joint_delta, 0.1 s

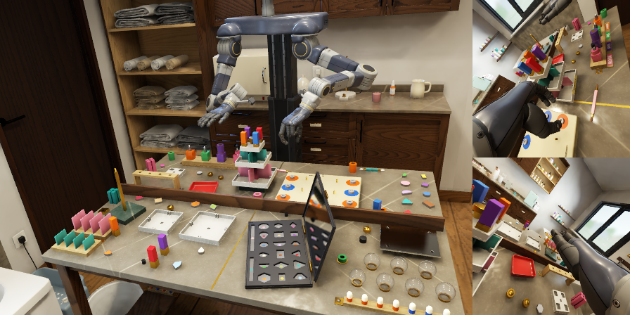R joints 12 27 -63 98 -30 -72 58, 547 -13 198, 47 -3 -88, 88 -5 47, 30, tips 55 104 75, 27 143 97, 4 153 102, -18 145 98, -40 123 85. L joints 84 64 -93 101 81 -54 -29, 460 289 173, 7 -1 -100, -75 65 -6, 38, tips 15 -20 124, 24 -74 126, 6 -74 125, -10 -40 66, -22 -39 59. Torso joints 715. Base. Camera 1787 873 752, -77 -50 -40, -51 86 -9

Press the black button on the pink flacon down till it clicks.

R401511510444444427598501t500500500m500500500r500500500l501500500 L507502506488508495488502t500501500i500499500m500499500r500501500l500500499 B500500500
